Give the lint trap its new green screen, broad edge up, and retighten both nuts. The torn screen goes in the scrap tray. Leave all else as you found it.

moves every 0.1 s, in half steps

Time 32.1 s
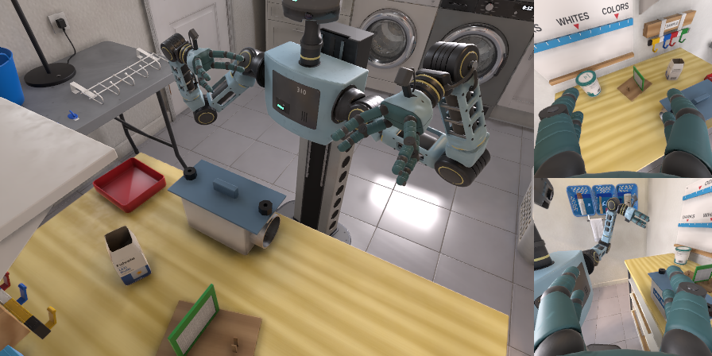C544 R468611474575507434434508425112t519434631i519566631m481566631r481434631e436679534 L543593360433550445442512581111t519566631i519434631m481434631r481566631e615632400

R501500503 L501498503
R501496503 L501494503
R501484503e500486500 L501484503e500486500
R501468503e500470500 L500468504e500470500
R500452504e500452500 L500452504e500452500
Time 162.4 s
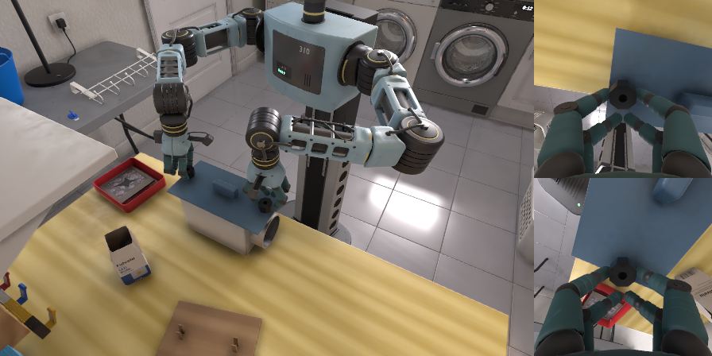C544 R440651414491600501495500400027t519478631i519521631m481509627r481492627e436599490 L499651388503600508406500535027t519522631i519478631m481491627r481509627e573606384

Ri502487496
Ri502486496
Ri502486496
Ri502486495
Ri502486495
Ri502486495
Ri502486496
Ri502486496
Ri502486496
Ri502486496
Ri502486496
Ri502486496
Rt500509498i502485496m500499500r500501500
Rt500510497i502484495m500498499r500502499
R501500503i502484495 L500500504498500499500
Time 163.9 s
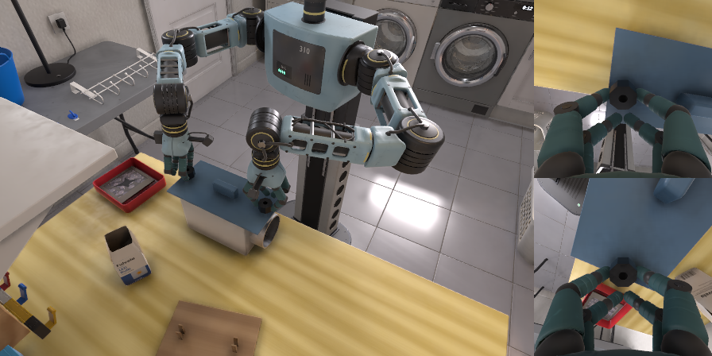C544 R440651414492600500494500400027t519479631i519522631m481508627r481493626e436599490 L499651388503600508406500535027t519522631i519478631m481491627r481509627e573606384

Rt500509497i502485495m500499500r500501500
R501500503500504500500t500508498i502485496m500501501r500499501 L501500503498504499500
R501500507500524500500i502486496 L504500502500524500500i500513496m500499500r500501500e498492499
R502500510500550500500i502486496 L507500499500552500500
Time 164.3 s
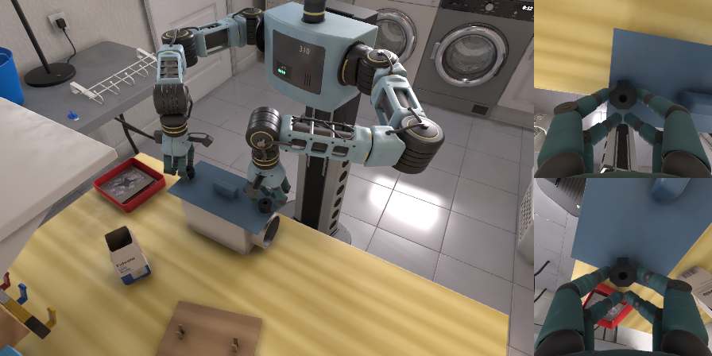C544 R440651415492600501489500401027t519478631i519522631m481509627r481492627e436599490 L499651388503600507409500541027t519522631i519478631m481491627r481509627e573606384

R505500515500586500500t500508498i502487497r500499501 L511500494501588498500
R507500518500616500500t500507498i502488497m500502501r500498501 L515500491501618498500i500515496r500499500
R511500520500636500500i502489497m500503501r500497501 L513500486501636498500t500490497i500516495m500502499r500498499
R516500518500646500500t500506499i502490497 L511500483500646500500i500517495m500503499r500497499
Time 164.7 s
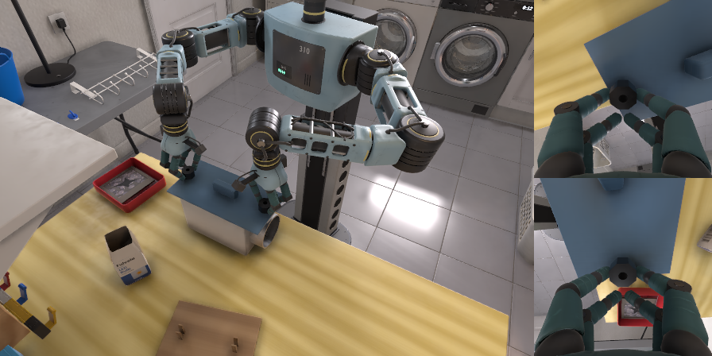C544 R441651417494600505435500424027t518478631i519522631m481510628r481490628e436600490 L501651386507600504448500586027t519522631i519478631m481491627r481509627e573605383

R518500514500648500500i502490497m500503500 L508500482500648500500e500496500
R521500511500650500500t500507498i502489497m500501500 L504500480500650500500i500516495m500501500r500499500e500494500
R521500507500650500500i502489497 L498500480501650498500e494492500
R523500503500650500500i502488497m500499500r500501500 L493500480499652497500t500491498i500514496m500498501r500502501e494494500
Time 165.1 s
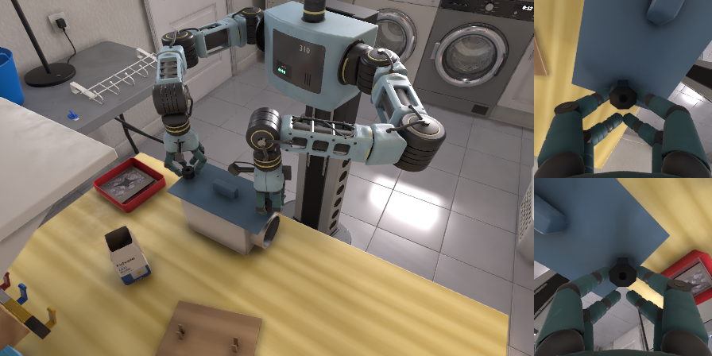C544 R445651419500600508400500494027t518478631i519522631m481512628r481489628e436600490 L501651383508600498525500597027t519522631i519478631m481492627r481508627e573604384

R522500499500650500500t500508497i502487496m500498499r500502499 L490500483498652499500t500492498i500513496r500503501e494492500
R519500495500650500500t500509497i502486496m500497499r500503499 L487500486500650500500i500512496m500497501
R517500490500650500500i502486496r500502499 L483500489500650500500t500493498i500511497m500497501r500503501
R516500487500650500500t500510498i502484495m500496499r500503499 L482502492500650500500i500512497
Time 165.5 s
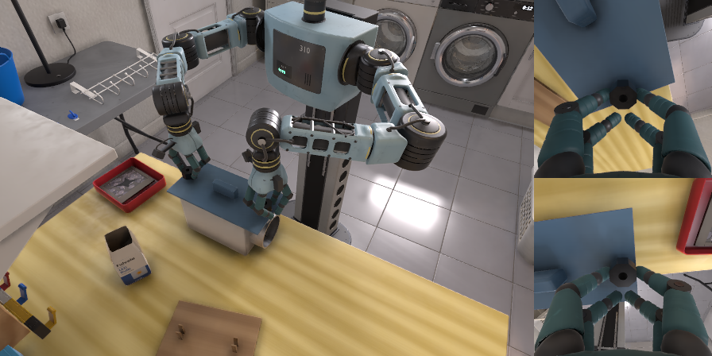C544 R448651417506600506427500568027t518478631i519522631m481509627r481491627e436602490 L499651380504600493587500549027t519522631i519478631m481490628r481511628e573603383

R513500486500650500500t500510497i502484495m500497499 L479502498498650499500t500491498i500514496m500501500r500499500
R509500484500650500500t500509497i502485495m500499499r500501499 L478500501498652499500t500490497i500516495m500503499r500497499
R503500482500650500500t501508498i502487496m500502501r500498501 L478500506498652499500r500496499e494494500
R499500482500650500500t501507498i502489497m500504501r500496501 L478500510498652499500i500515495r500498499
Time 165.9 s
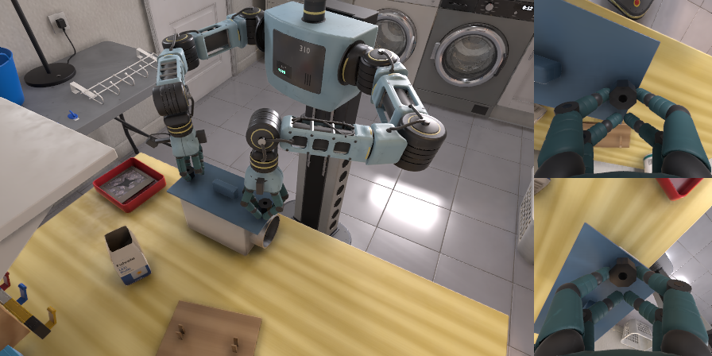C544 R449651414508600500498500600027t518478631i519522631m481509627r481492627e436602490 L496651379497600492595500470027t519522631i519478631m481492627r481508627e573603383

R494500482500650500500i502489497 L481500514498650499500t500492498i500514496m500499500r500501500
R490500483498650499500t500507498i502490497m500503501 L484502517498650499500i500513496r500502501
R487500486498650499500t500509498i502487496m500498500r500502500 L487502521500650500500t500493498i500512496m500497501r500503501
R483500489498650499500t500511497i502483494m500495498r500506498 L491502522500650500500
